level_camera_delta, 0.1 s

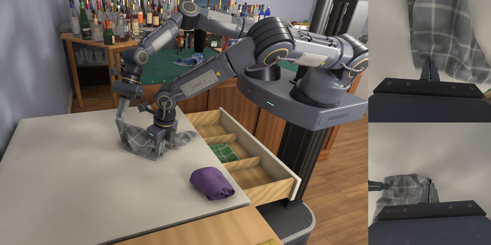R -217 422 789, -23 87 -44, -88 0 47, 2. L -68 505 684, -14 99 10, 56 0 83, 2. Base. Camera 1301, 2 49 87, 100 -4 0

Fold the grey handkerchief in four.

R500500500500500500502 L500499501500500500498 B500500500
